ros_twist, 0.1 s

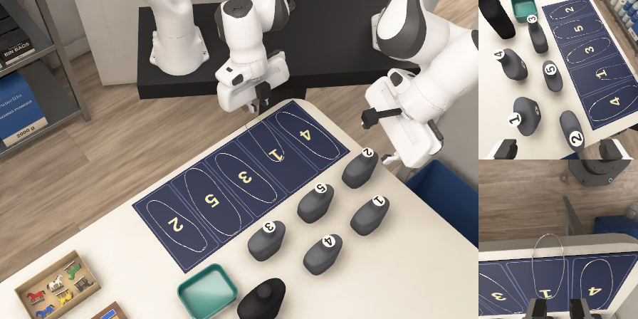R 376 -149 73, 26 17 -95, -50 87 2, 22. L 624 74 229, 9 -51 -86, -97 -23 4, 80. Camera 1222 -284 1110, -55 6 -84, 9 100 1

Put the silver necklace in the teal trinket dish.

right_twist: {linear: {x: -0.020, y: 0.004, z: -0.017}, angular: {x: -0.08, y: -0.03, z: 0.12}}
right_gripper: {position: 0.022}
left_twist: {linear: {x: 0.000, y: 0.000, z: 0.000}, angular: {x: 0.00, y: 0.00, z: 0.00}}
left_gripper: {position: 0.080}
